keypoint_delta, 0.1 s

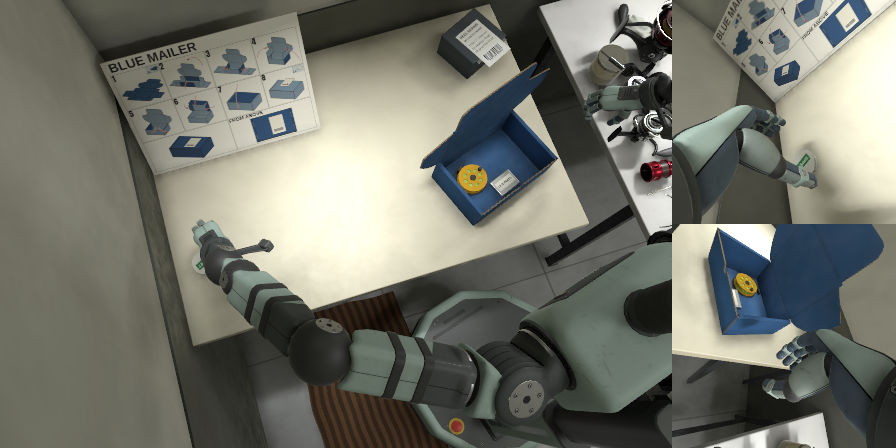R 578 1147 580, 1 100 0, -95 1 31, 33, tips 12 17 104, 18 62 105, 3 62 105, -11 63 102. L -249 1161 300, 0 100 0, 59 0 -81, 78, tips 12 6 104, 17 -84 105, 3 -84 105, -11 -85 102. Base. Camera 1291, -1 96 28, 100 1 0

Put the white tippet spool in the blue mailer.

R500500500505500499496500502t500500500 L457508495503499509493499489t500499500i500500500m500500500r500500500 B500500500
